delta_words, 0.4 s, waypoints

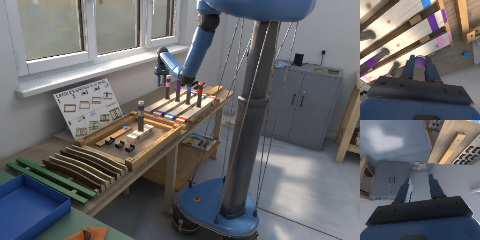R 576 428 2109, 9 81 57, -99 0 15, 44. L -91 584 1871, 0 100 1, -92 0 -39, 28. Base. Camera 790, 3 41 91, 100 -7 0

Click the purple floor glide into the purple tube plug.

R right 0 L right 83 up 37 away 94 tipaway 1 cw 14 tipleft 1 close 28 B500500500
